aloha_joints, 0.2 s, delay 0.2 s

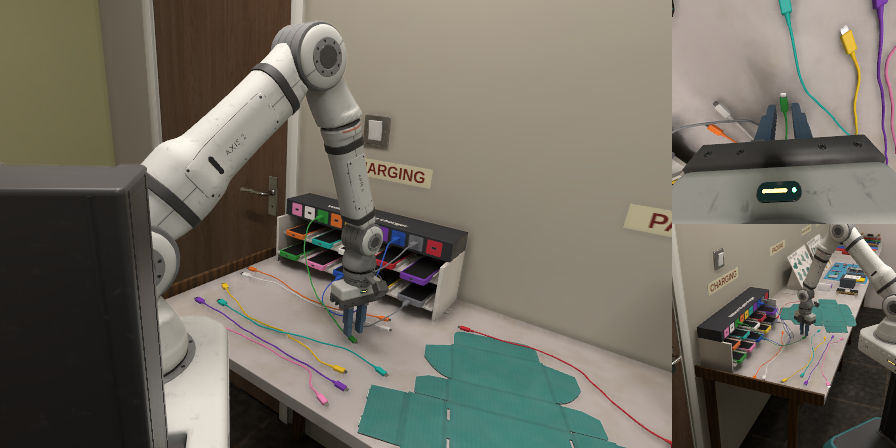R joints 64 41 119 -1 20 99, 260 -405 31, -1 0 -100, -30 95 1, 21. Torso joints 594. Base. Camera -480 -135 537, 91 -26 -31, -25 -97 7
[1.110, 0.720, 2.074, -0.012, 0.355, 1.736, 0.19, 0.594, 0.000, 0.000, 0.000]

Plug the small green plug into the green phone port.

[1.110, 0.765, 2.065, -0.012, 0.317, 1.740, 0.19, 0.594, 0.000, 0.000, 0.000]
